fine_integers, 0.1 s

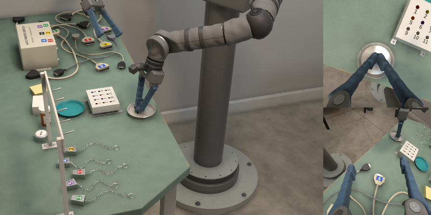R 453 -241 147, 14 77 -62, 92 13 38, 124. L 635 70 24, 31 -12 -94, -37 -93 0, 0. Camera 1866 1102 1128, -66 -50 -57, -62 79 3
45325,-24094,14723,-14914,-20536,-11051,12400,63457,7015,2386,29894,-5664,5061,0

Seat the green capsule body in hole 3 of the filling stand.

45333,-24087,14735,-14918,-20530,-11052,12400,63458,7018,2986,29893,-5653,5048,0
